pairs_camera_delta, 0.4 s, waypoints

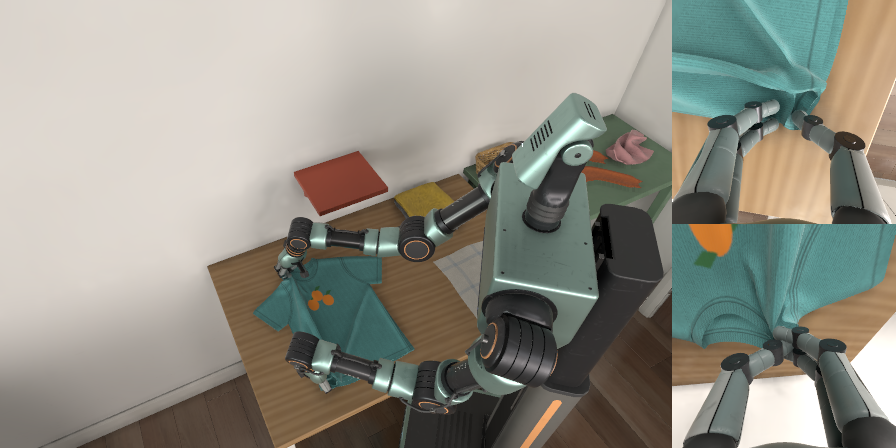R -155 153 1544, -25 54 80, -81 35 -48, 0, tips 0 4 140, 12 -3 142, -12 -2 143. L -40 425 1349, 16 54 83, 51 67 -54, 13, tips 0 17 145, 12 -13 147, -12 -13 147. Base. Camera 1297, -3 -68 -74

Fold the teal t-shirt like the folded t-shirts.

R: position x=+0 y=+0 z=+0 rotation rx=+0.5 ry=+0.3 rz=-0.3 thumb thumb_x=+0 thumb_y=+20 thumb_z=-14 index index_x=+0 index_y=-13 index_z=-8 middle middle_x=+0 middle_y=-18 middle_z=-10 | L: position x=+1 y=+3 z=+3 rotation rx=+0.4 ry=-0.5 rz=-0.1 grip=-13 thumb thumb_x=+0 thumb_y=-7 thumb_z=+0 index index_x=+0 index_y=+8 index_z=+0 middle middle_x=+0 middle_y=+7 middle_z=+0 | base forward=+0 left=+0 turn_left=+0.0
